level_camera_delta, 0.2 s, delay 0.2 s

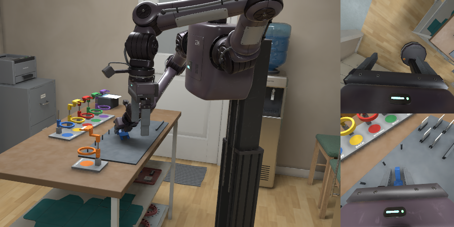R -227 626 1787, -40 68 61, 83 0 55, 31. L -66 309 945, 0 100 0, -29 0 96, 110. Base. Camera 661, 1 28 96, 100 -5 0

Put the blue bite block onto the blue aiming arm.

R497507506500500500500 L500500500 B500500500
